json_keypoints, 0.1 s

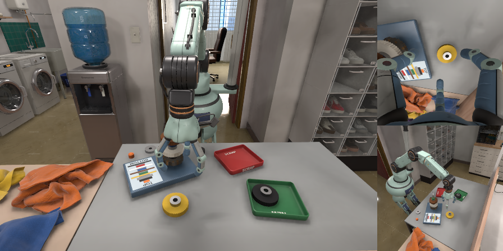R 608 -72 133, 1 0 -100, 98 -22 1, 90, tips 0 -54 146, 46 26 147, -46 26 146. Base. Camera 1043 -61 480, -89 1 -46, 1 100 0
{"arm": {"points": [606.4, -71.9, 253.3, 554.1, -59.7, 132.7, 661.5, -84.1, 134.0], "thumb": [0.0, -53.7, 146.4], "index": [45.8, 26.4, 146.6], "middle": [-45.8, 26.1, 146.4]}, "base": [0.0, 0.0, 0.000]}

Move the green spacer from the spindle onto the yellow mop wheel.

{"arm": {"points": [575.3, -72.2, 299.1, 521.8, -59.9, 178.9, 629.7, -84.4, 179.3], "thumb": [0.0, -53.6, 146.4], "index": [46.3, 26.1, 146.6], "middle": [-46.1, 26.0, 146.3]}, "base": [-0.1, -0.1, 0.000]}
